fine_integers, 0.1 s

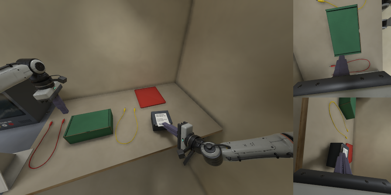R 477 -186 88, 85 33 -42, 45 -3 89, 0. L 617 368 167, 0 0 -100, -100 -9 0, 0. Base. Camera 154 -16 574, 77 -14 -62, -18 -98 0
47712,-18616,8847,14636,17507,12827,30,61667,36771,16743,23179,-21177,12,0,0,0,0

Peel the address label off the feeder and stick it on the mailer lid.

47595,-18654,9027,14724,17566,12790,249,61645,36780,16763,23179,-21178,12,0,3,-1,0
